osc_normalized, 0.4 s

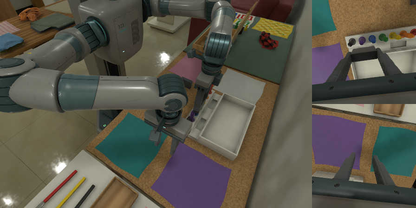R 591 -392 167, 0 0 -100, -100 -1 0, 50. L 608 -137 168, 0 0 -100, 0 100 0, 69. Base. Camera 718 -644 711, -36 55 -76, 83 55 0

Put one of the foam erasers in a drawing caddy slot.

[-0.002, -0.001, 0.001, 0.000, 0.000, 0.000, 0.22, -0.002, -0.001, 0.002, 0.000, 0.000, 0.000, -0.03, 0.208, 0.073, 0.003]
